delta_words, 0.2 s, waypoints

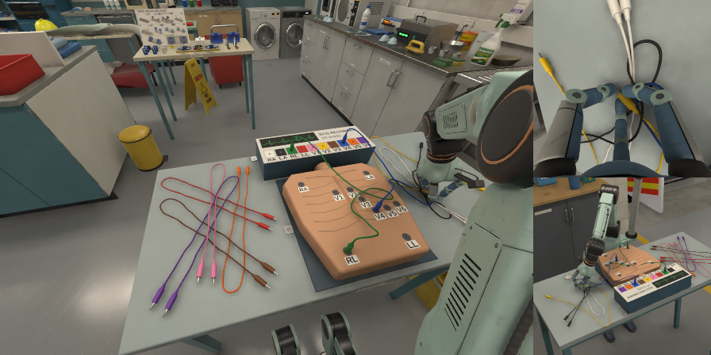R 514 467 386, 41 91 -9, -89 41 19, 13, tips 0 -19 147, 10 3 144, -14 5 146. Base. Head -13 46. Camera 484, 0 72 70, 100 0 0

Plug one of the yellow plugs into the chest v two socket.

R up 6 close 13t500500500i490500496m508498497 B500500500 E500500
